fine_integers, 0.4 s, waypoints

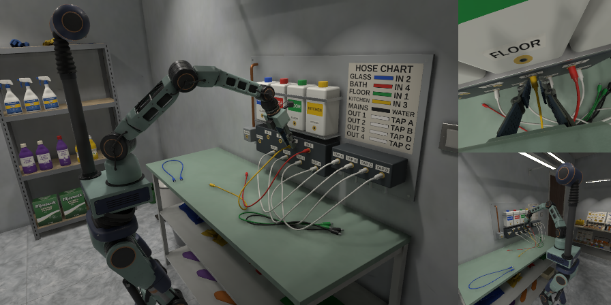R 736 -176 267, 49 0 -87, -1 -100 0, 23. Base. Camera -203 -1215 700, 48 82 -32, 85 -53 -6
73614,-17601,26721,30358,-83,8040,2266,0,0,0

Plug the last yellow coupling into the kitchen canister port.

70664,-15175,28857,30316,-94,8219,2269,1,-34,1
